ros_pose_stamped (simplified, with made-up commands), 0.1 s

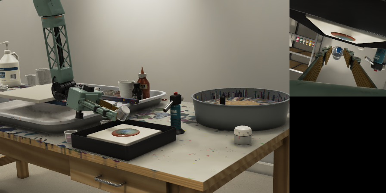R 731 -339 893, -7 -98 -20, 99 -4 -15, 51. Base. Camera -361 -1372 1236, 76 62 -18, 63 -78 -4
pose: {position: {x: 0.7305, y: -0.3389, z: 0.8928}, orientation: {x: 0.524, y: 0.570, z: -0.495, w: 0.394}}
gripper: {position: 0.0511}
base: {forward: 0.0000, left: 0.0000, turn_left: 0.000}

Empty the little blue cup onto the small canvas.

pose: {position: {x: 0.7304, y: -0.3388, z: 0.8925}, orientation: {x: 0.522, y: 0.571, z: -0.495, w: 0.394}}
gripper: {position: 0.0492}
